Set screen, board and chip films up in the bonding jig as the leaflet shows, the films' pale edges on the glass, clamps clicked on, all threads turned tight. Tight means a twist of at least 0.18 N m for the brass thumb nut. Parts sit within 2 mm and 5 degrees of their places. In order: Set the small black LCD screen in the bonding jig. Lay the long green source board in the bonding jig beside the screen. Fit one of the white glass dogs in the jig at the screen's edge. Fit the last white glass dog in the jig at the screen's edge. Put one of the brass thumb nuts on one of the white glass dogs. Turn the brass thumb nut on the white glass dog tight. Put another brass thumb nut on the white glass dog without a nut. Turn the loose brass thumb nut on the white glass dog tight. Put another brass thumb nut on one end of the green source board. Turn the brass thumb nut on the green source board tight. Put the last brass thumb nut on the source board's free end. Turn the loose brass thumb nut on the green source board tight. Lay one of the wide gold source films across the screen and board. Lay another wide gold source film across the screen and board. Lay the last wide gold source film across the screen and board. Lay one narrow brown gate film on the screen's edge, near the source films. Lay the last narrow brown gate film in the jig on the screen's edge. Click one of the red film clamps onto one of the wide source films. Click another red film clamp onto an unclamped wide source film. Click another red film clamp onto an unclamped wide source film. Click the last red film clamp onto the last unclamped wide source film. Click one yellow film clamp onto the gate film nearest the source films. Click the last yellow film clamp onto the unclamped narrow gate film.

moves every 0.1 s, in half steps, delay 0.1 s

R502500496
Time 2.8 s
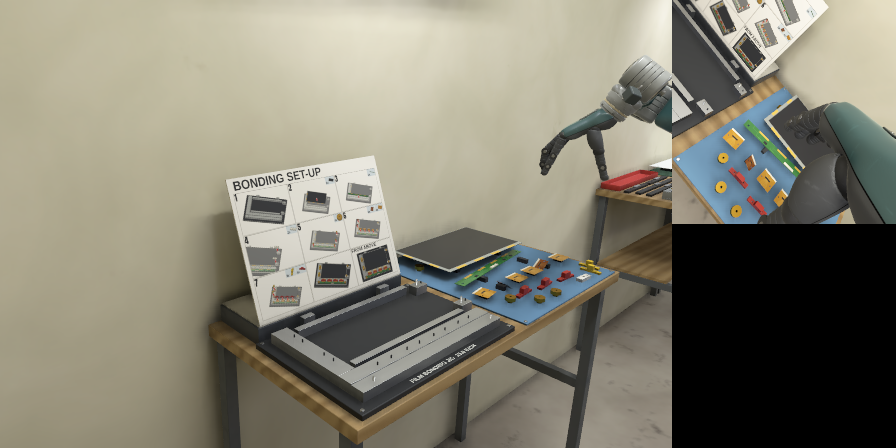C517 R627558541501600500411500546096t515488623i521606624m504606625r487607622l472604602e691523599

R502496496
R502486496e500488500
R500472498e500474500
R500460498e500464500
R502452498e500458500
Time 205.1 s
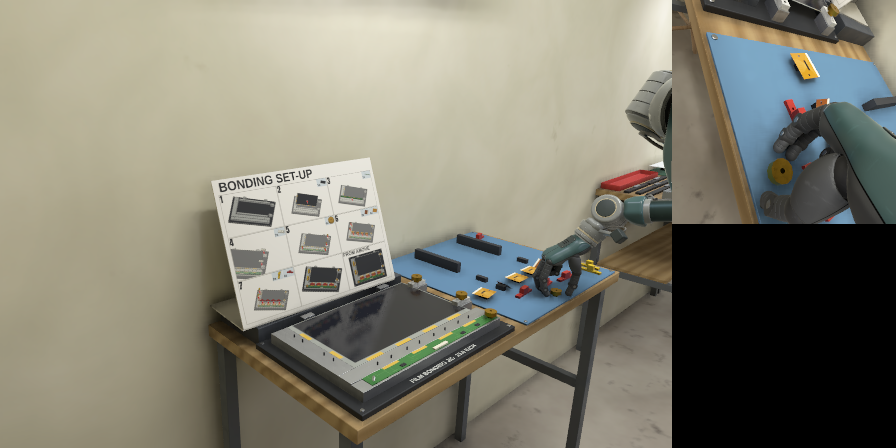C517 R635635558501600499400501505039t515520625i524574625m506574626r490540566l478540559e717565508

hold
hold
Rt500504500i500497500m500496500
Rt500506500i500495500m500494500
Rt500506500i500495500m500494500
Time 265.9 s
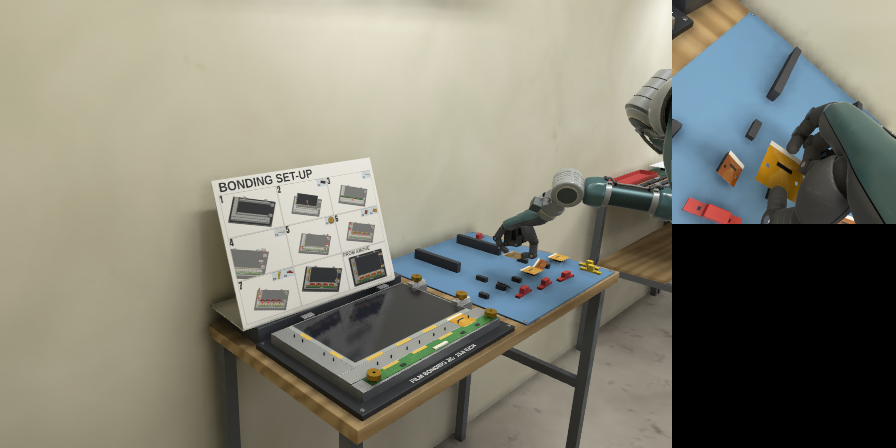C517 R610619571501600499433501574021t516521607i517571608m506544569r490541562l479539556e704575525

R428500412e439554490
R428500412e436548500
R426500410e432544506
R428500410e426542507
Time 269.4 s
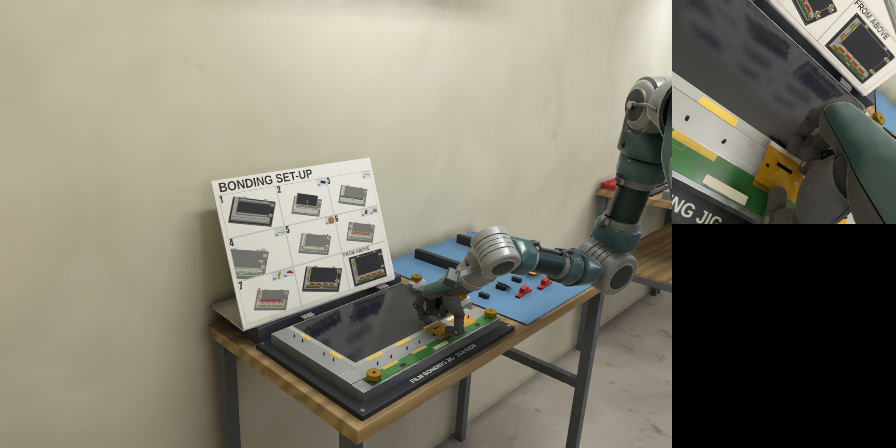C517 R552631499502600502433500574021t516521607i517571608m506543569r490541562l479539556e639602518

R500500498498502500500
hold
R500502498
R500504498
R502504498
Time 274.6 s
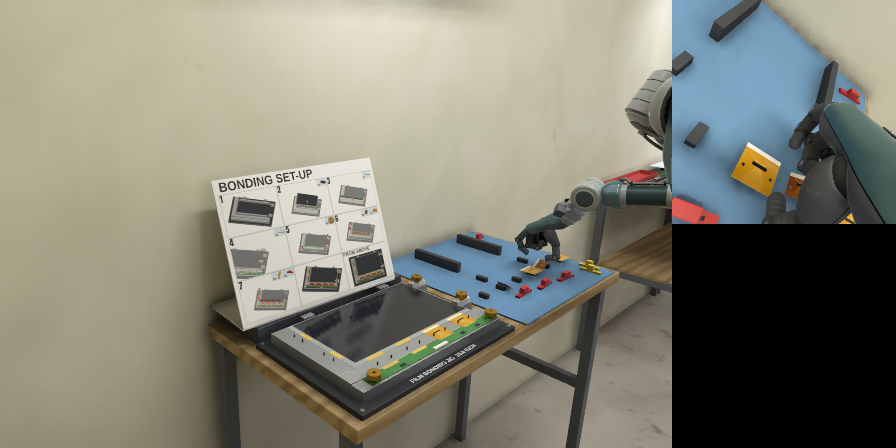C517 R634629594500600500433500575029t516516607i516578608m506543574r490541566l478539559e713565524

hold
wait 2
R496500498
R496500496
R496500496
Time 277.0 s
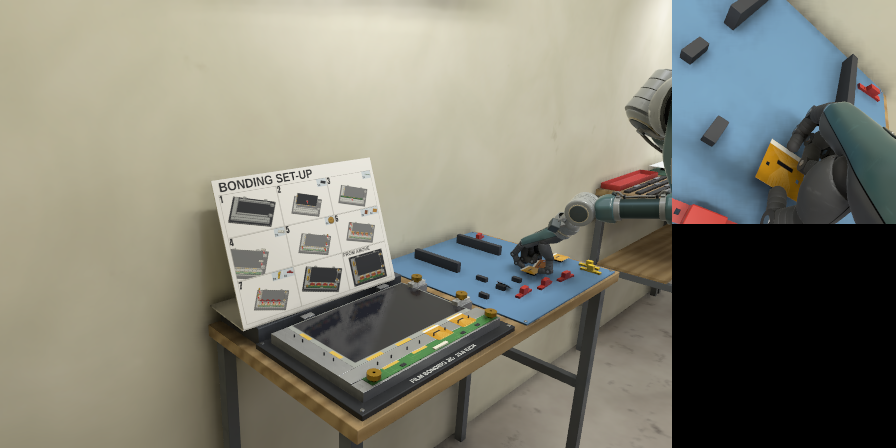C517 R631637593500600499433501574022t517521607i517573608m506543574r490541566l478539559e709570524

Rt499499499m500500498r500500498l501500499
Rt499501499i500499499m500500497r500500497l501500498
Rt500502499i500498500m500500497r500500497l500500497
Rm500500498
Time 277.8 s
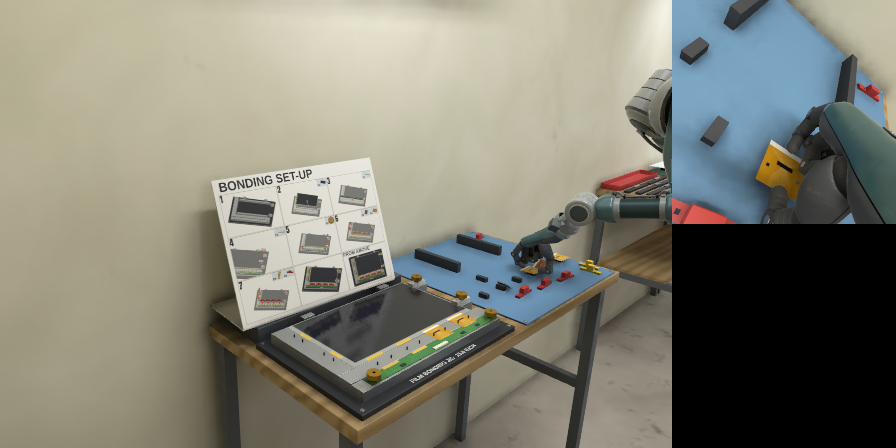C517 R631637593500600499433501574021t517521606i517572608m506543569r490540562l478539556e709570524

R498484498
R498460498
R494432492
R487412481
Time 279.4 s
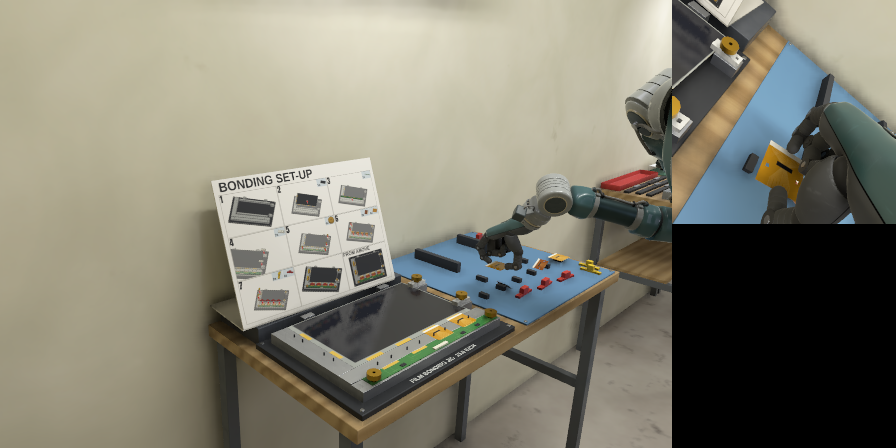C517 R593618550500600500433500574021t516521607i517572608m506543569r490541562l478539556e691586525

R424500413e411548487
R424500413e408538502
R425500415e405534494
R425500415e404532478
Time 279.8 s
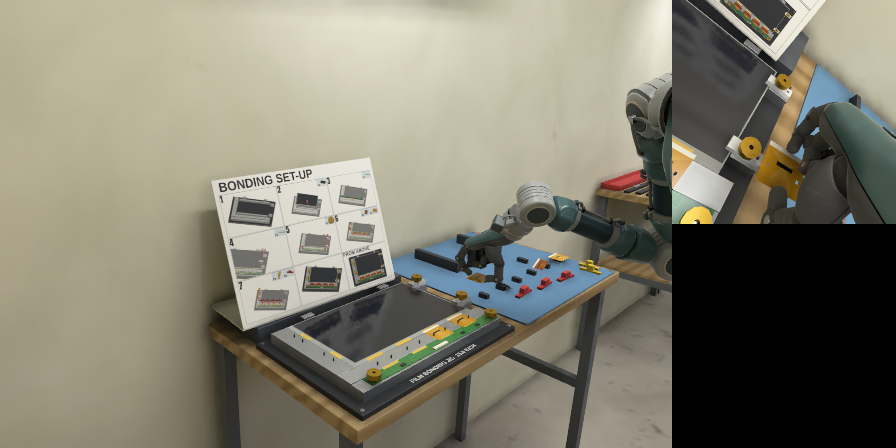C517 R578618532500600500433500574021t516521607i517572608m506543569r490541562l478539556e673596522

R424500411e403522486
R426498410e401516486
R427498414e399508490
R427500414500500502500e404506476
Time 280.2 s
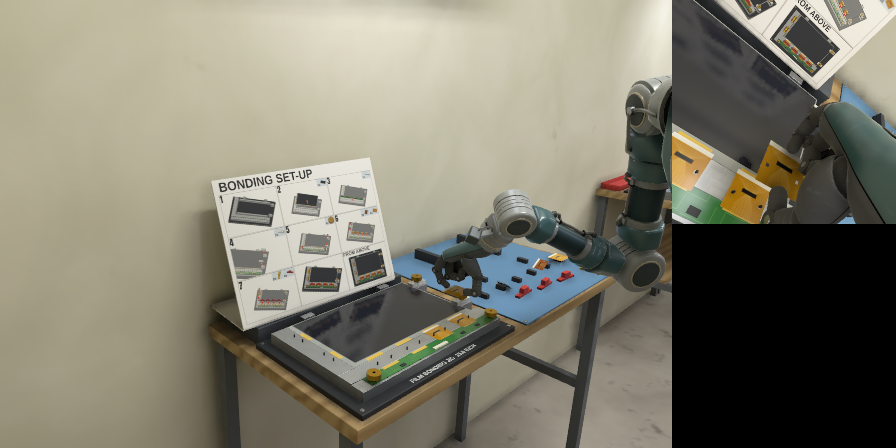C517 R561618514500600500433500574021t516521607i517572608m506543569r490541562l478539556e652602519

R427500414e411504455
R428500412e418500439
R433510418e430496442
R442534429
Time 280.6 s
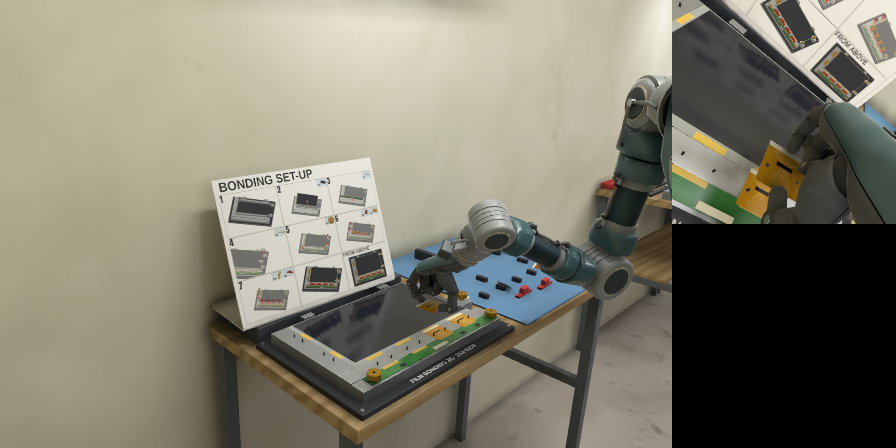C517 R546619496500600500433500574021t516521607i517572608m506543569r490541562l478539556e632602510

R461550450
R482552475e492498493
R496538492e499498512
R502518498
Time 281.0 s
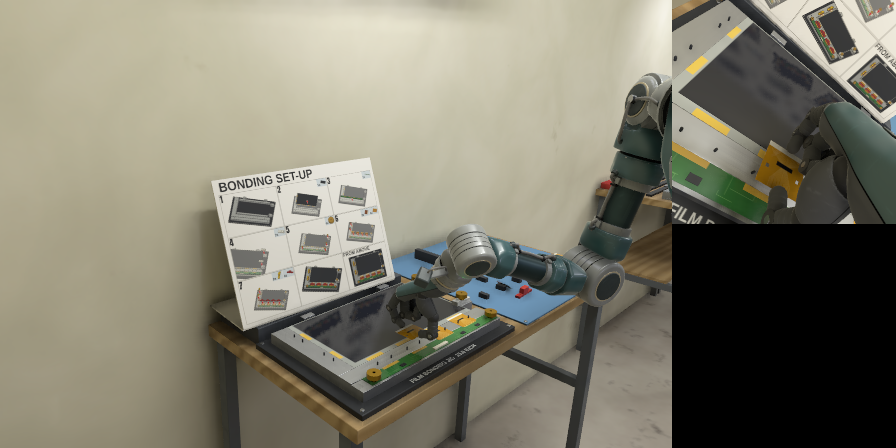C517 R536627486500600501433500574021t516521607i517572608m506543569r490541562l478539556e625602503

hold
hold
hold
hold
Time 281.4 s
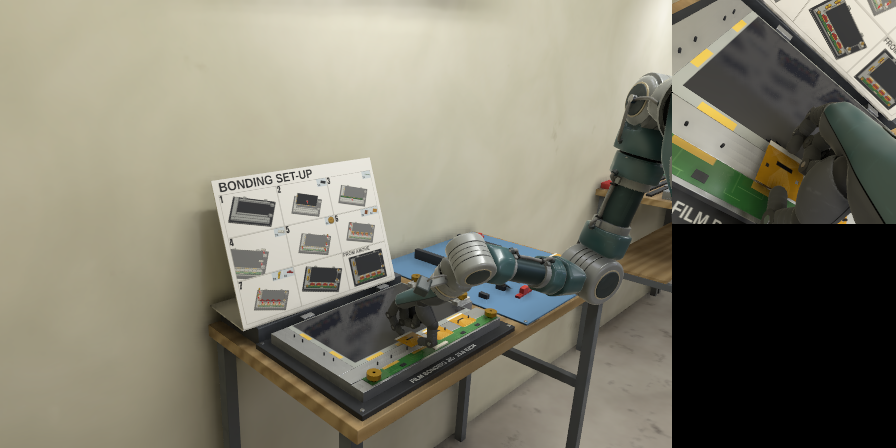C517 R536630486499600500433500574021t516521607i517572608m506543569r490541562l478539556e626601505

hold
R504500500
hold
R504498500
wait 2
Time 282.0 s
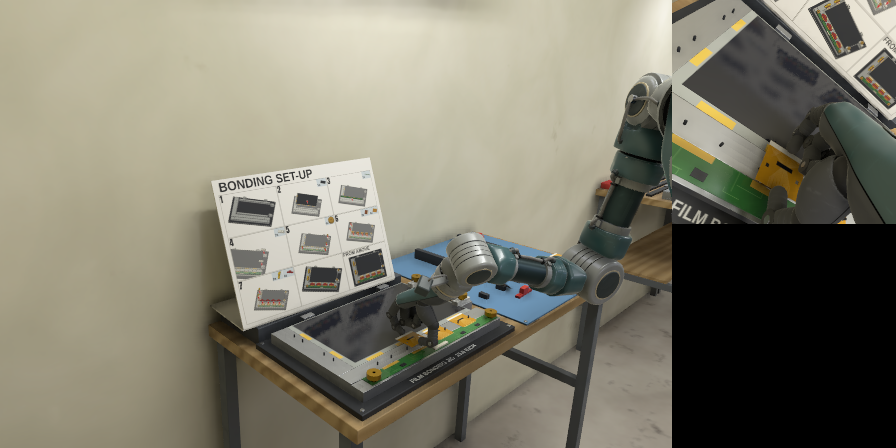C517 R537630486499600500433500574021t516521607i517572608m506543569r490541562l478539556e626601505

R502502498502502500500
R502504496
R502504496500502498500
R502504498500502500500
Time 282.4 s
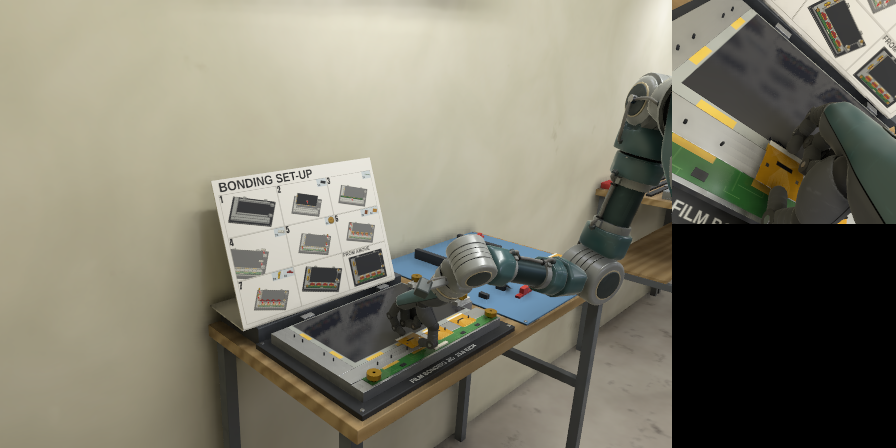C517 R537630486500600501433499575021t516521607i517572608m506543569r490541562l478539556e626601504

hold
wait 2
R502500498
R502500496500500498500
R502502496
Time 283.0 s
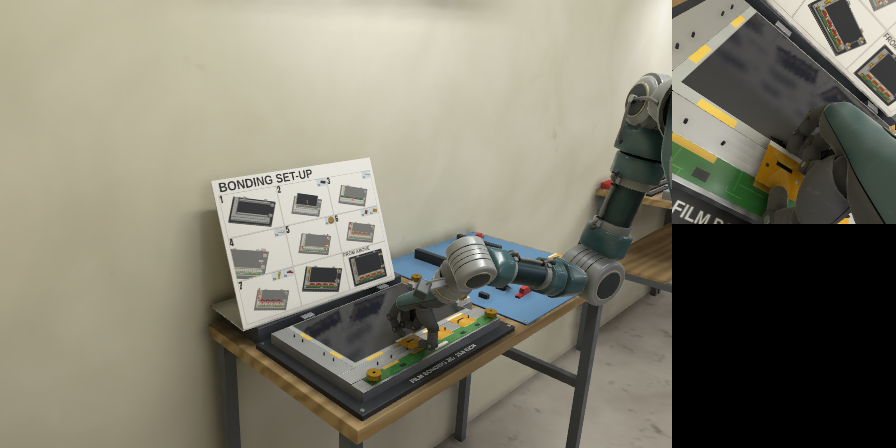C517 R537631486500600501434499575021t516521607i517572608m506543569r490541562l478539556e626601504

R502504498
R502504500
R502504500
hold
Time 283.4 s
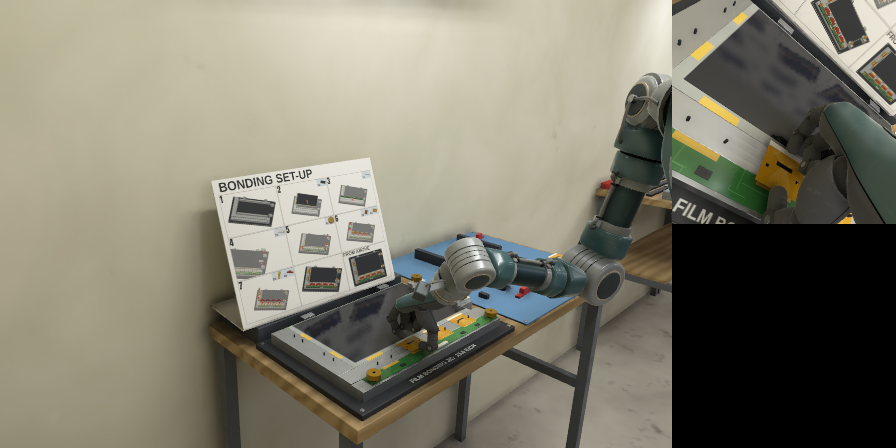C517 R537632485501600501434500575021t516521607i517572608m506543569r490541562l478539556e626601504

R502502498
hold
hold
hold
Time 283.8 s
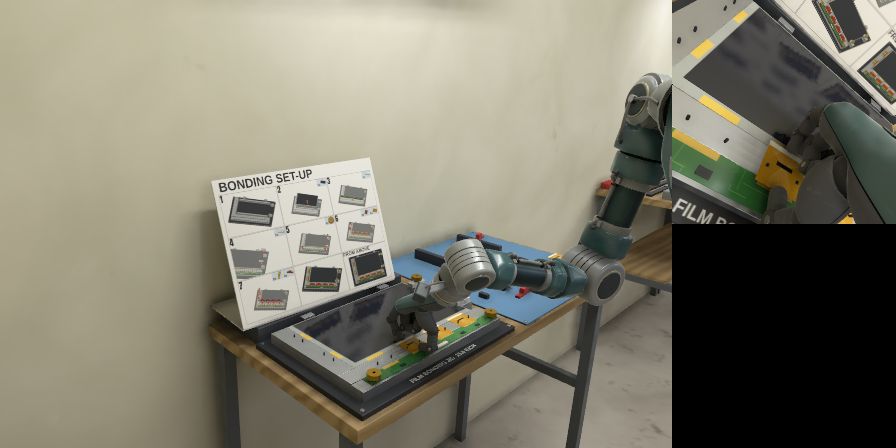C517 R537632485501600501434500575021t516521607i517572608m506543569r490541562l478539556e626601504

Ri500499500
Rt501500500i500499500
Rt500499500i500501500
Rt500498500i500502500
Rt499497500i499503500
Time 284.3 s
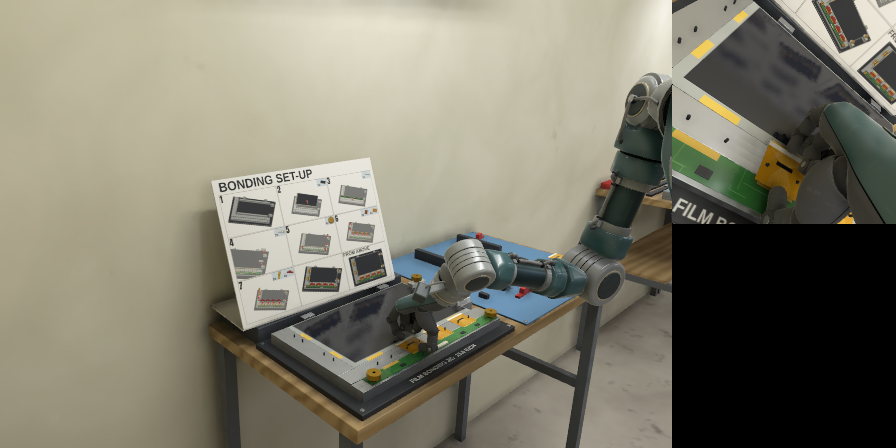C517 R537632485501600501434500575022t517521607i517572608m506543569r490541562l478539556e626601504

Rt499496500i499505499m500500501r500500501l500500501
Ri500503500m500500503r500500502l500500502
Ri500502500m500500504r500499503
Rr500499503l501500502
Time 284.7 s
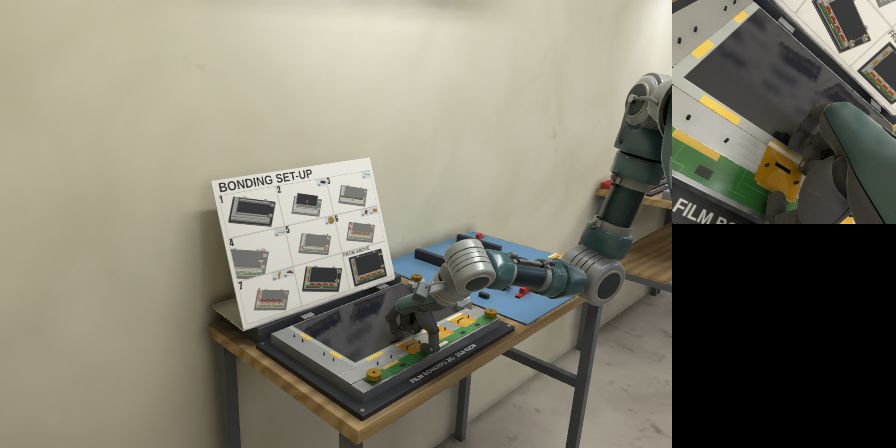C517 R537632485501600501434500575028t516517607i516577608m506543571r490541563l478539557e626601504

Rm500500502r500500502
Rr500500501l501500501
hold
Rl500500501
R502486498i500501500
R504460500
R515440511
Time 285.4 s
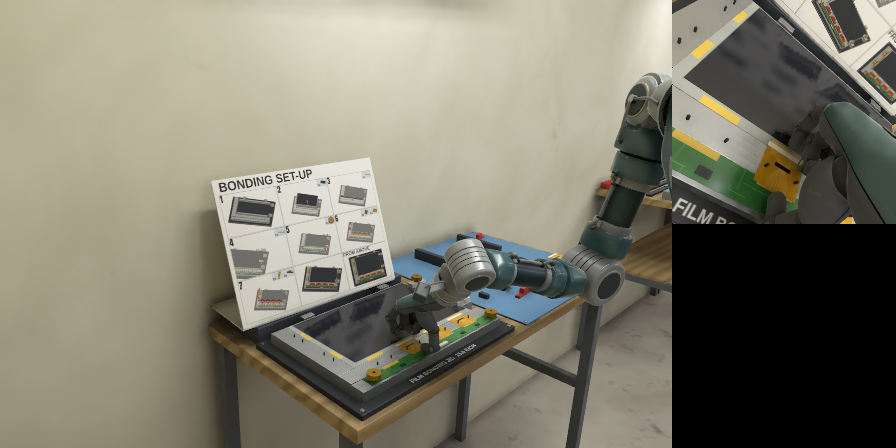C517 R537631485501600501434500575029t516517607i516577608m506543574r490540566l478539560e626601504

R532432530
R552446555
R569470572e554504563
R577492579
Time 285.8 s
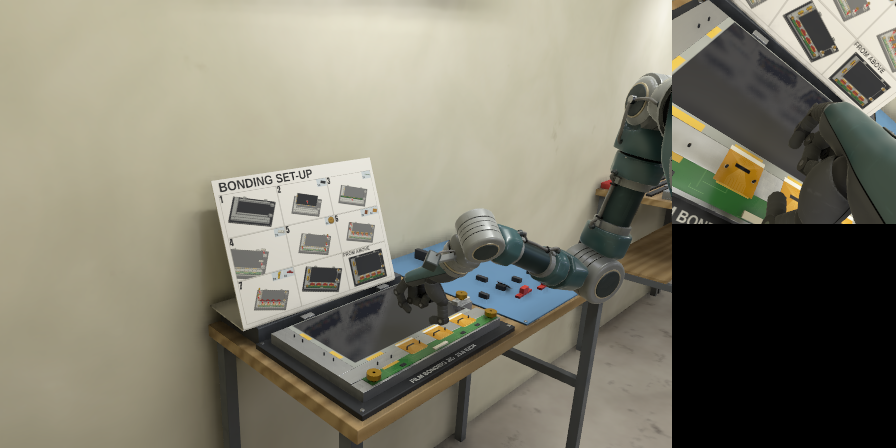C517 R542619491500600500434500575029t516517607i516578608m506543574r490540566l478539560e628602507

R577498581
R577500581
R577500579
R577498579
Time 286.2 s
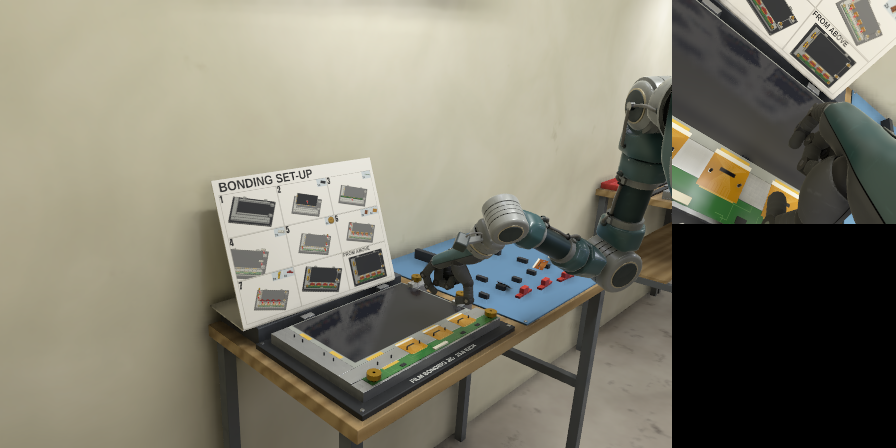C517 R558618509500600500434500575029t516516607i516578608m506543574r490540566l478539560e645601521

R577498581e600464566
R577500581500498500500e604454564
R577500581e608446555
R577498579e607438545
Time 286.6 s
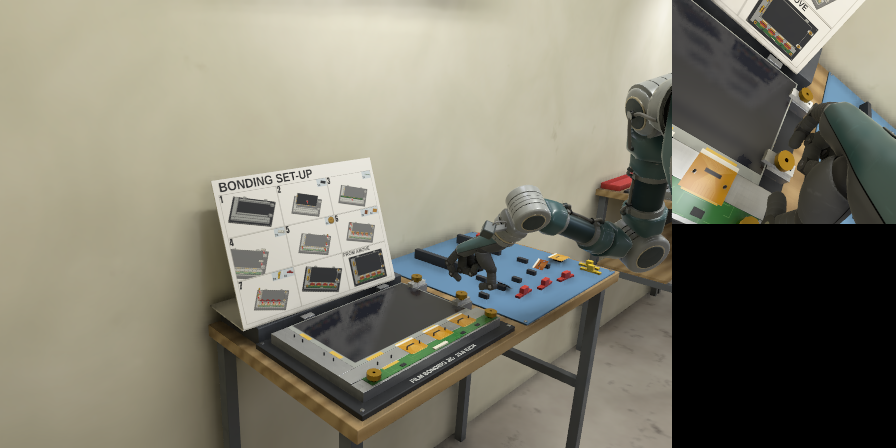C517 R574618526500600500434500575029t516516607i516578608m506543574r490540566l478539560e666594534

R577498579e606428535
R577500579e606422525
R577500581e601416516
R575500581e595414506
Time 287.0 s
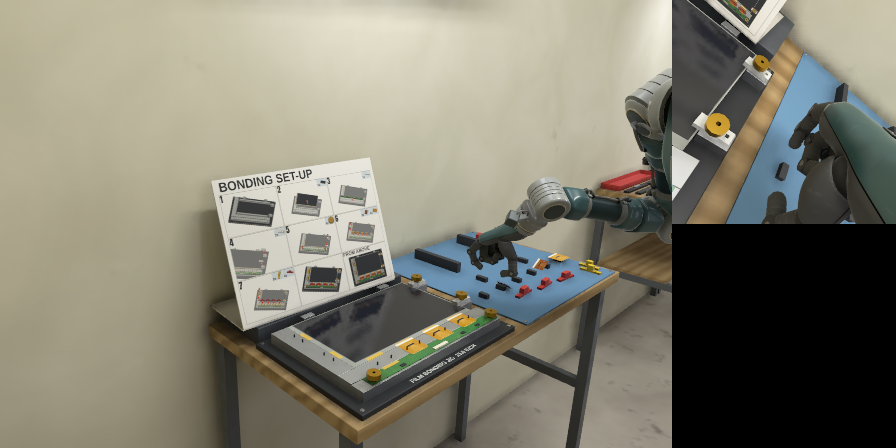C517 R591618543500600500433501575029t516516607i516578608m506543574r490540566l478539560e688580542

R575500581e585426483
R575500581e575454449
R575500581e562476430
R575500579e548488429
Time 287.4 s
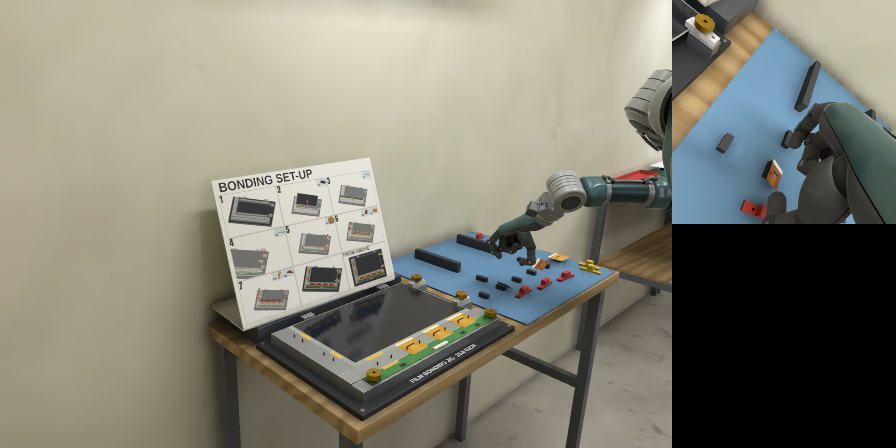C517 R607618561500600499433501575029t516517607i516578608m506543574r490540566l478539560e706565538

R575500581e534494438
R575500581e528482462
R575500581e523474481
R575500581e515486483
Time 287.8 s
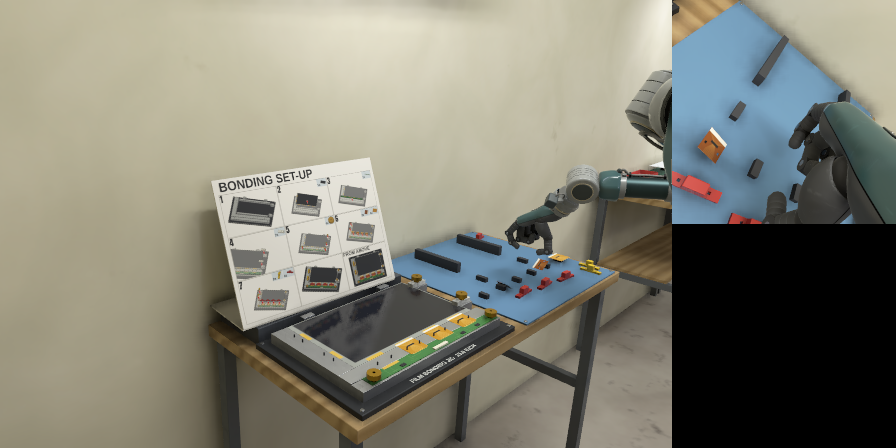C517 R623618578500600500434500575029t516517607i516578608m506543574r490540566l478539560e714562526

R575500581e503508480
R573500580e493522482
R573498580e483532491
R575500579e476538497
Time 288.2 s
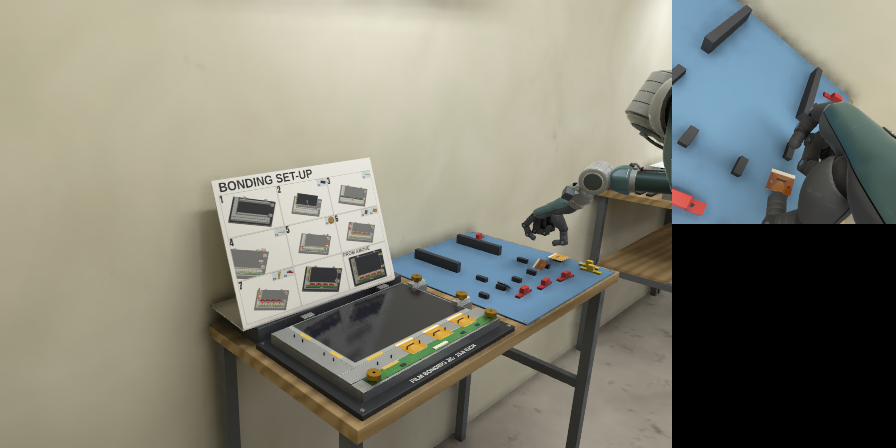C517 R639618595500600500434500575029t516517607i516578608m506543574r490540566l478539560e716562522

R575500579e473532512
R569512576e467534520
R558532567502498500500e470528526
R541548546e475520524
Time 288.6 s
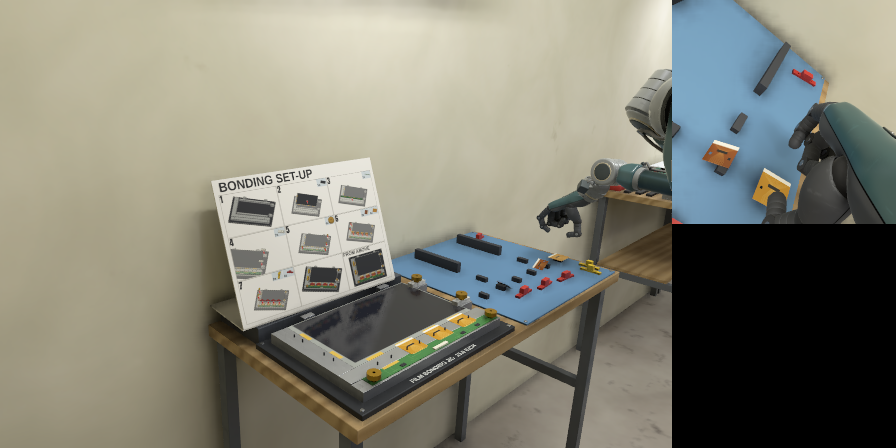C517 R655618612500600500434500575029t516517607i516578608m506543574r490540566l478539560e711569523

R521550523
R506538504
R498518498
hold
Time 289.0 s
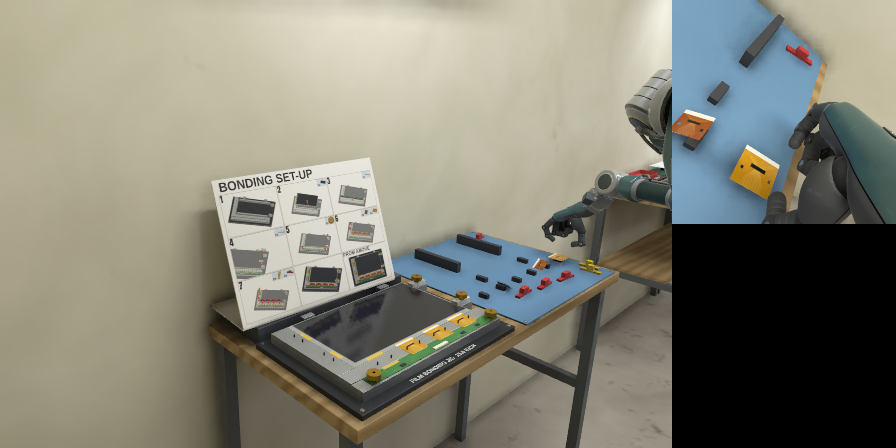C517 R661628619500600500433500574029t516517607i516578608m506543574r490540566l478539560e707572526

hold
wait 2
R496498496
hold
hold
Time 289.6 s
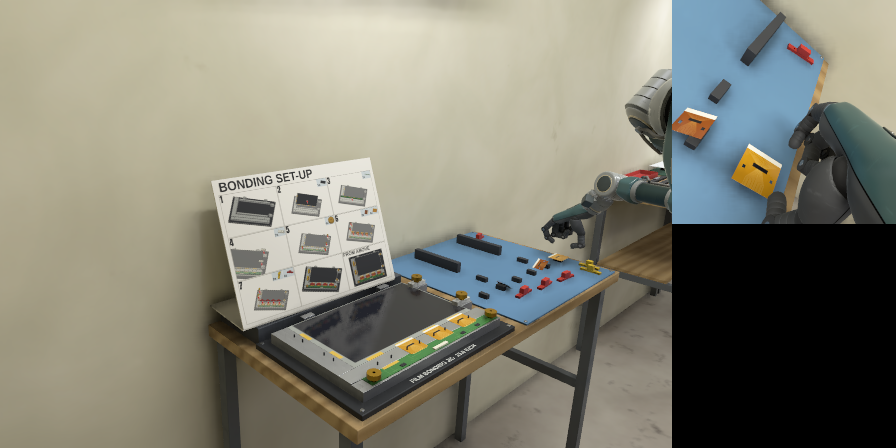C517 R661629619500600500433500574029t516517607i516578608m506543574r490540566l478539560e707572526

hold
R492514495498500498500
R488526493
R488532493
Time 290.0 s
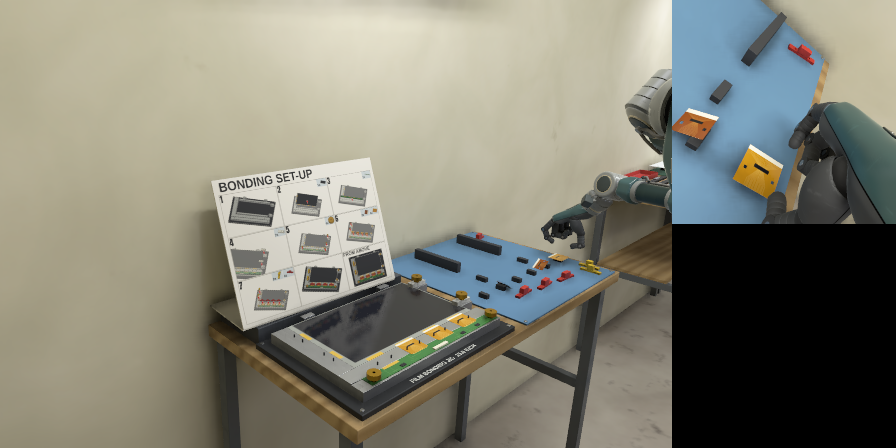C517 R660630618500600500433500574029t516517607i516578608m506543574r490540566l478539560e706573526

R492528493
R496524494
R498522496
hold
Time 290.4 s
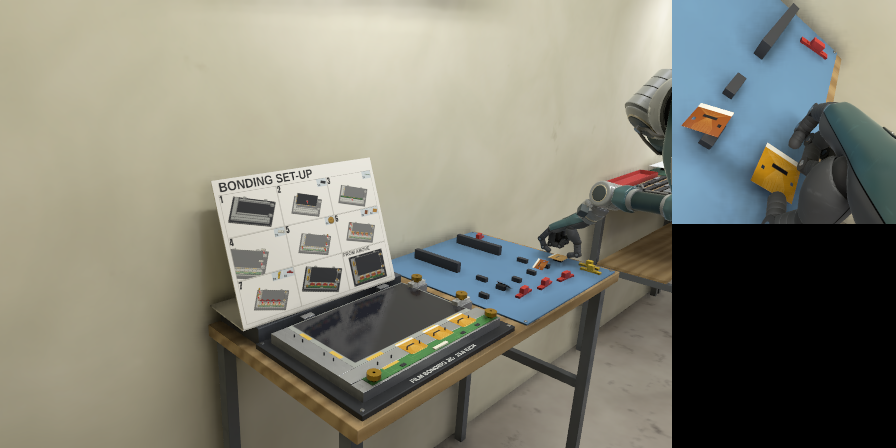C517 R659636617501600499433501574029t516517607i516578608m506543574r490540566l478539560e704575525

R496504498
hold
hold
Rt500502500i500497500
Rt501505500i500495500
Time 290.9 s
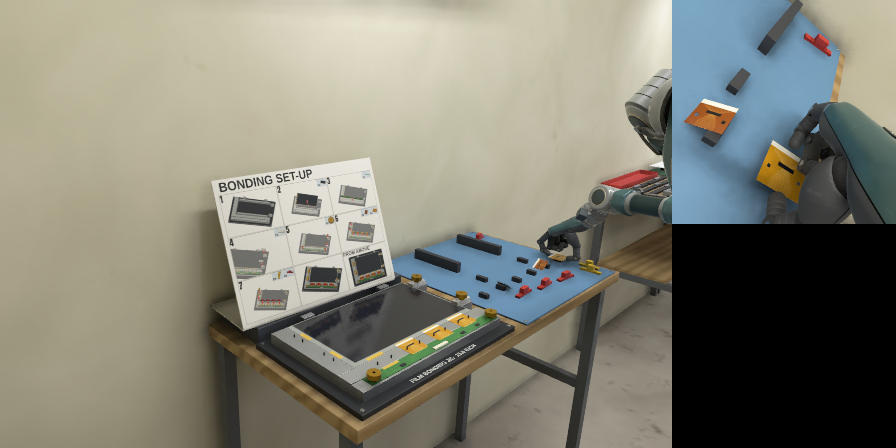C517 R658638617501600499433501574029t516517607i516578608m506543574r490540566l478539560e704576525

Ri500495500
Rt501504500i501495500
Rt500498500i500499500
Rt499500499i500499499m500500499r500500499l501500499
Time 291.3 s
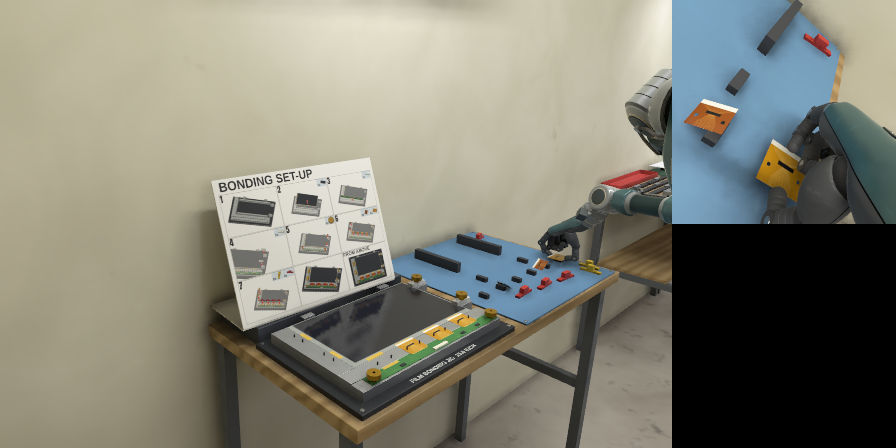C517 R658638617501600499433501574022t517521607i517573608m506543574r490540566l478539560e704576525

Rt500500499m500500497r500500498l501500498
Rt500502499i500498499r500500497l500500497
Ri500498500m500500497
Rt500501500r500501498
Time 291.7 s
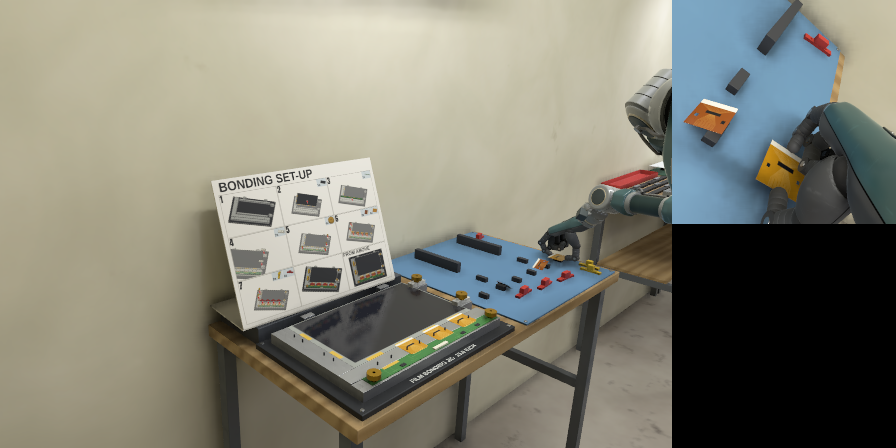C517 R658638617501600499433501574022t516521606i517572607m506543571r490540563l479539557e704576525

Ri500498500l501500499
Rt500501500
R500498498
R500494498
R498472498
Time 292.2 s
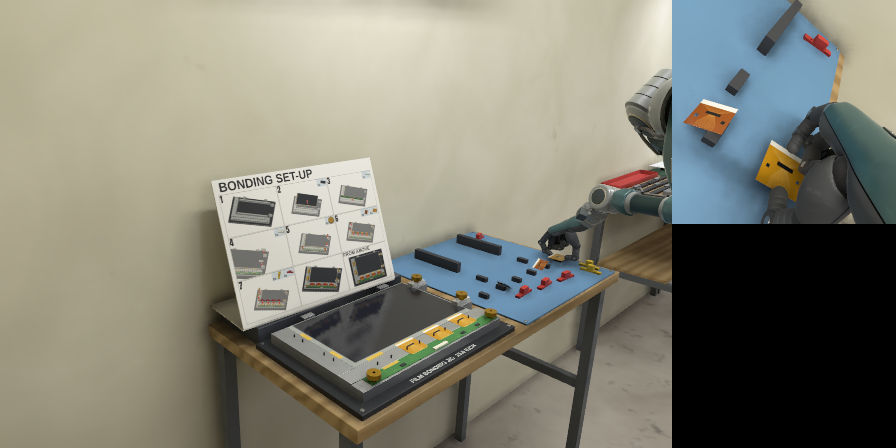C517 R659637617501600499433501574021t516521606i517571607m506543570r490541562l479539556e704576525

R496446496
R489422489500500500500
R478412475
R457432453
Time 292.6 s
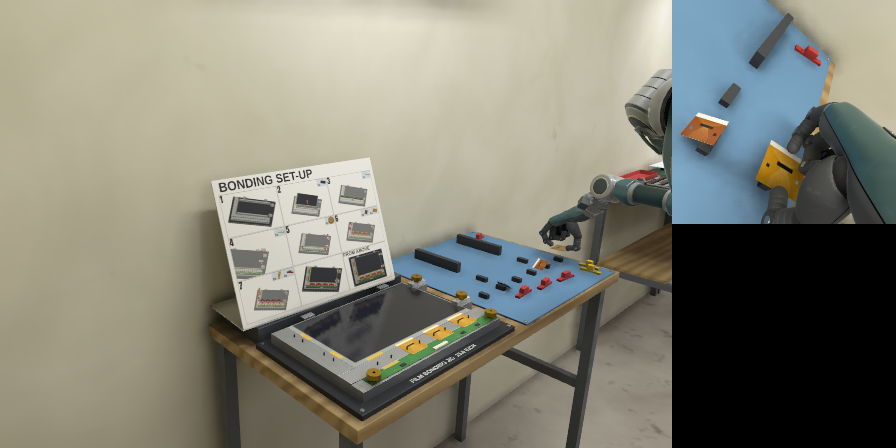C517 R658628617501600499433501574021t516521606i517571607m506543570r490541562l479539556e707572525

R436464430
R423488419
R421496415e482534465
R421500417
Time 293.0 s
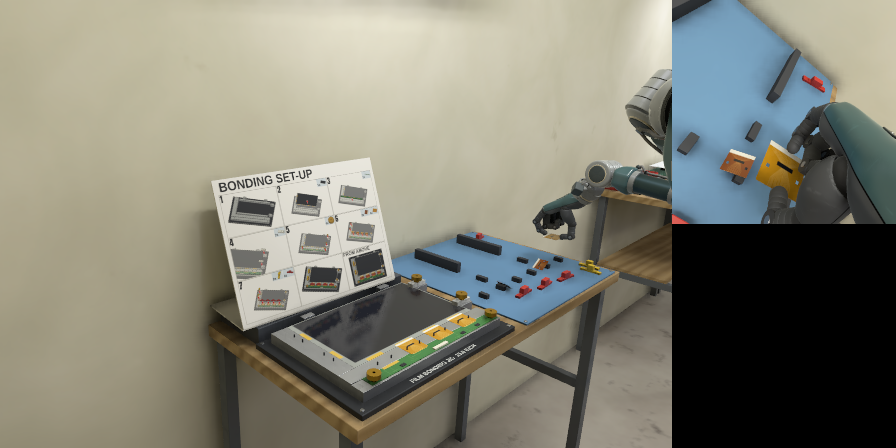C517 R646618604501600499433501574021t516521606i517571607m506543570r490541562l479539556e709572520

R421500417
R423500417
R423500415
R421500417
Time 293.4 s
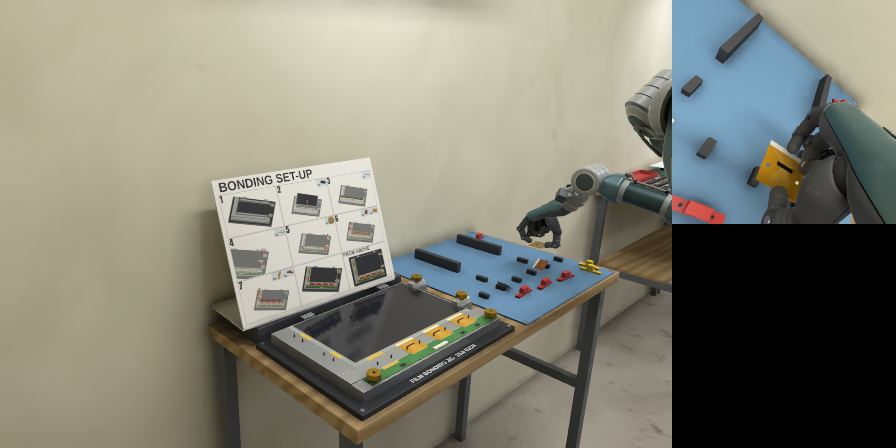C517 R630618587501600499433501574021t516521606i517571607m506543570r490541562l479539556e704580512

R421500417e467530482
R421500417e482512507
R421500417e494500532
R423500417e491498549
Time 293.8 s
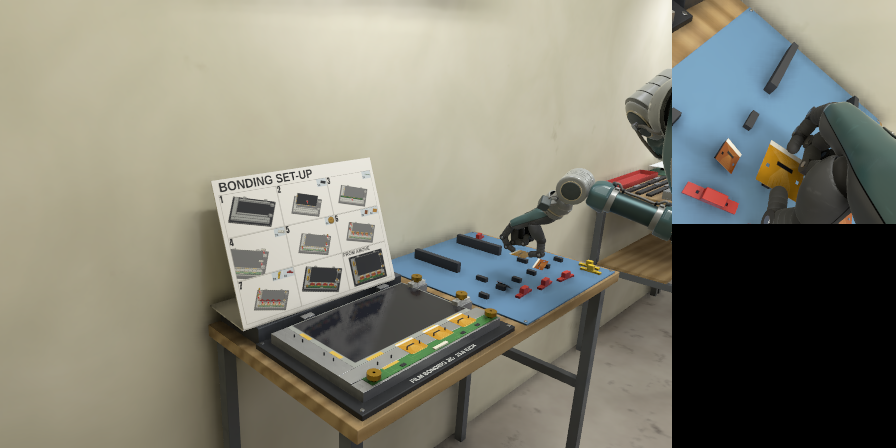C517 R614618570501600499433501574021t516521606i517571607m506543570r490541562l479539556e698586508

R423500417500500500500e480504557
R421500417e464510566
R421500417e445522553
R423500415e427536525
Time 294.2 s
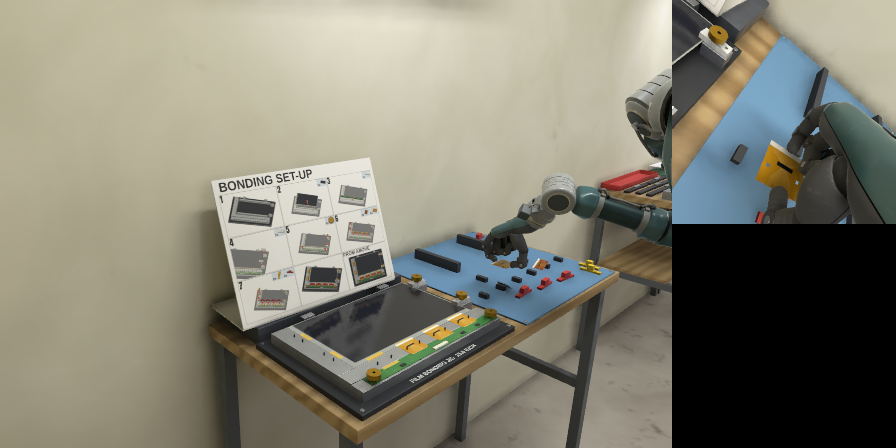C517 R597618553501600500433501574021t516521606i517571607m506543570r490541562l479539556e693587519

R423500415e417542511
R423500415e410540510
R423502417e405540492
R423500417e402538478
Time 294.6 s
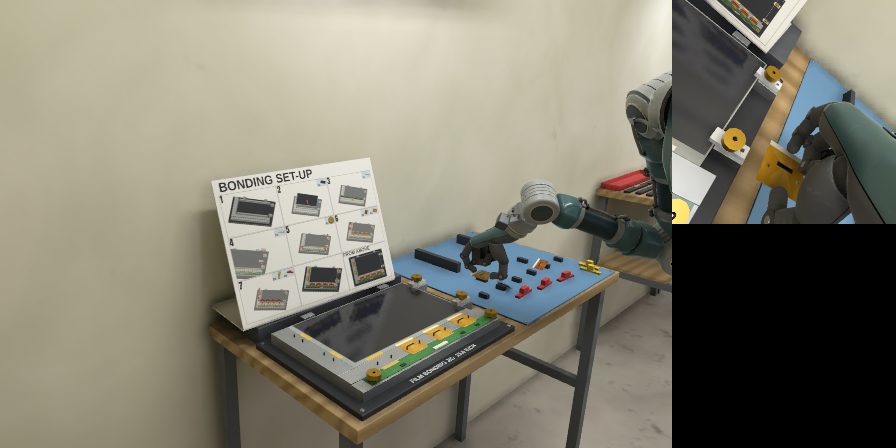C517 R581618536501600500433501574021t516521606i517571607m506543570r490541562l479539556e677595523

R423500415e401530482
R425500415e401520486
R425500417e399512490
R425500417e399508486
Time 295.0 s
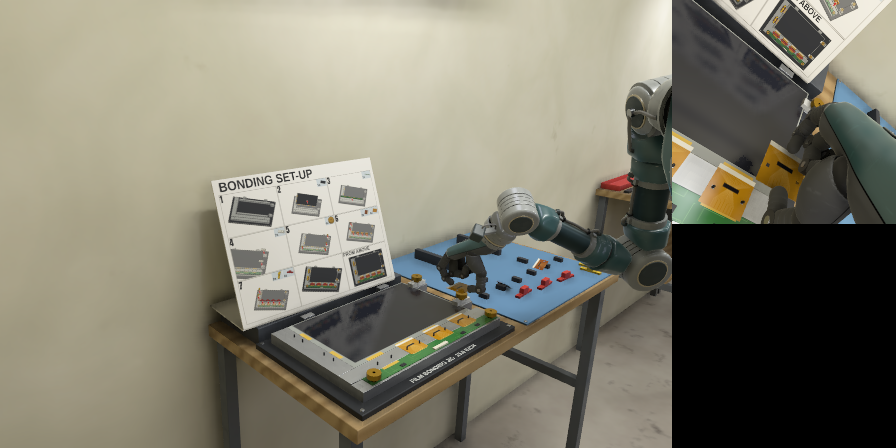C517 R565619519501600500433501574021t516521606i517571607m506543570r490541562l479539556e656601519

R425500419e404506470
R425500417
R425498417
R427498416
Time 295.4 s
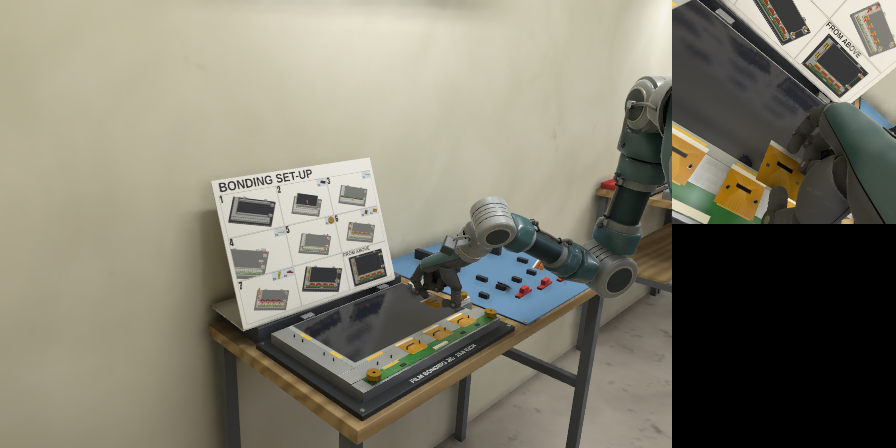C517 R548619502501600500433501574021t516521606i517571607m506543570r490541562l479539556e636603513

R427498416
R427500416
R427504418e425474449
R435522426e432472474
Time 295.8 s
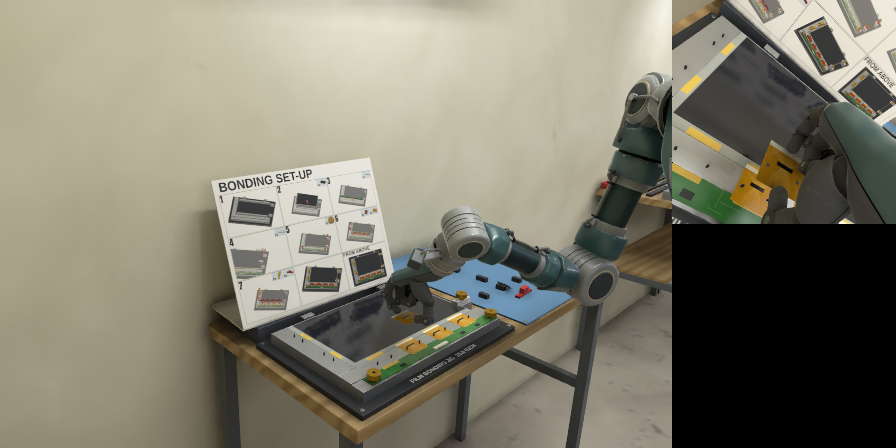C517 R532619485501600500433501574021t516521606i517571607m506543570r490541562l479539556e619600499

R448542441e449476483
R472554466500500500500
R491548487
R502528496
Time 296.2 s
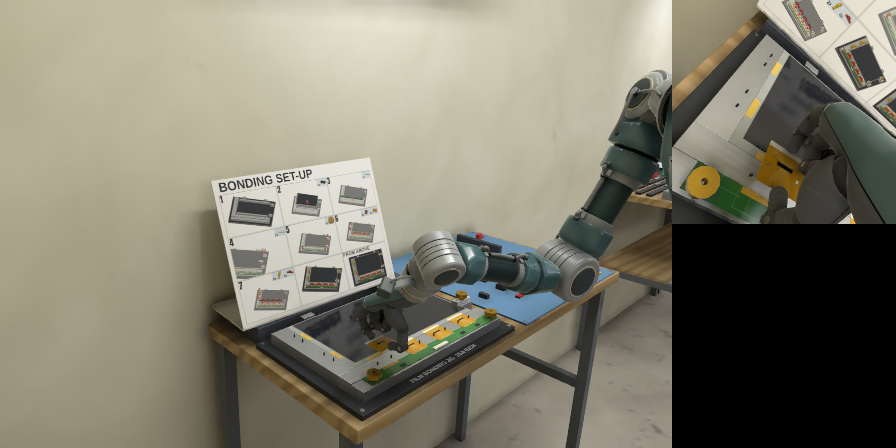C517 R521626473502600500433501574021t516521606i517571607m506543570r490541562l479539556e609595494

R502510500
hold
hold
hold
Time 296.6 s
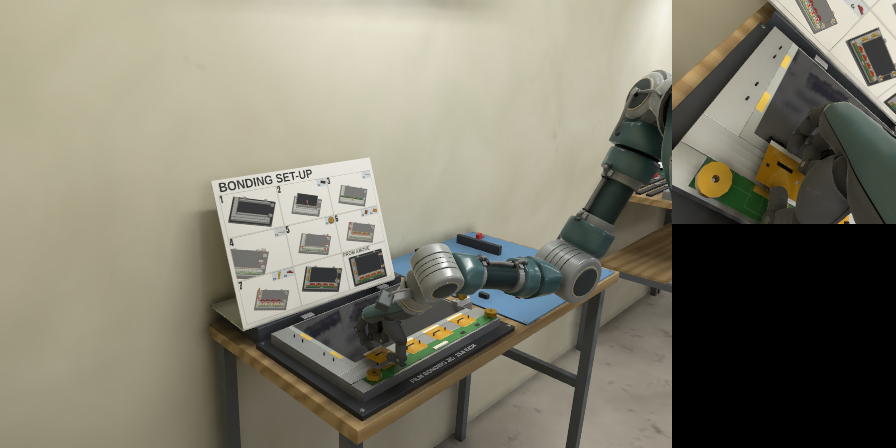C517 R521630472501600500433501574021t516521606i517571607m506543570r490541562l479539556e609596494

hold
R504498498
R506500498
hold
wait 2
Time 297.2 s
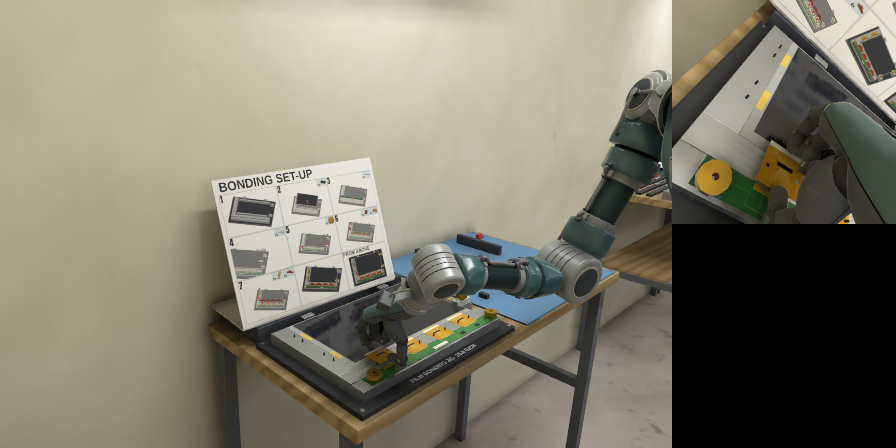C517 R521630472501600500433501574021t516521606i517571607m506543570r490541562l479539556e610596494

R506498498502500502500
R508496498504502502500
R506500498e496498504
R504504498e491498511
hold
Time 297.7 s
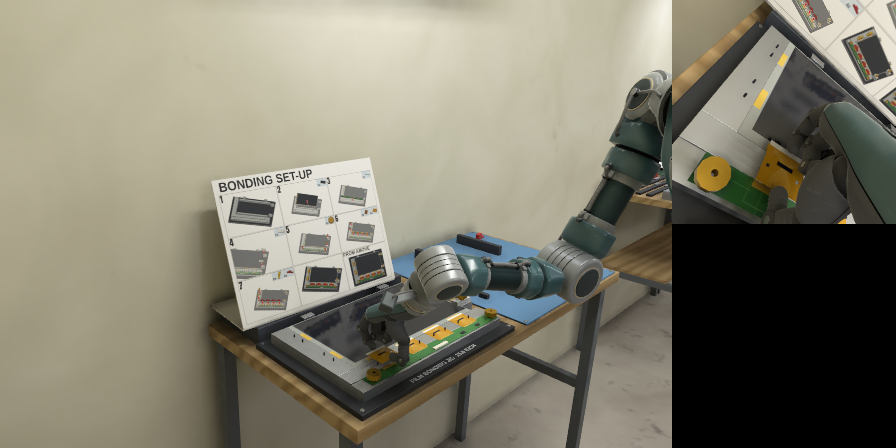C517 R522630472500600502434499575021t516521606i517571607m506543570r490541562l479539556e610596494

hold
hold
hold
R502500498500502500500
R502500496498502498500
